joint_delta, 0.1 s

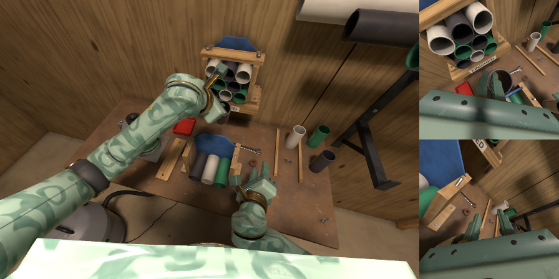R joints 0 22 -58 118 -31 -100 48, 369 -145 163, 90 -30 -31, 11 -53 84, 36. L joints 44 13 -48 111 49 -98 29, 519 -6 297, 65 -37 -66, -72 -59 -37, 8. Torso joints 416. Base. Head 3 54. Camera 114 3 664, 59 3 -81, 5 -100 0

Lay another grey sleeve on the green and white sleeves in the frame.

R489475651542629485506500 L456574426651338560442492 B500500500 E501500
